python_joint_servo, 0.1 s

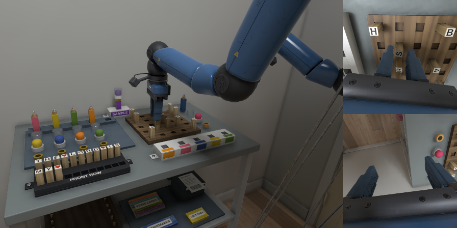R joints -19 5 117 0 -111 19, 455 -85 1028, 17 6 -98, -1 100 6, 94. L joints 8 14 86 0 -100 -106, 520 276 926, 0 0 -100, 99 -15 0, 27. Torso joints 808. Base. Camera -182 630 1255, 79 -47 -38, -49 -87 6
right.servo_j([-0.333, 0.085, 2.034, 0.002, -1.942, 0.332])
right.gripper.move(0.094)
left.servo_j([0.135, 0.248, 1.501, -0.005, -1.749, -1.854])
left.gripper.move(0.027)
torso.move(0.808)
base.move(0.000, 0.000, 0.000)

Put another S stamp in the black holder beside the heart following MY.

left.servo_j([0.135, 0.249, 1.487, -0.005, -1.735, -1.853])
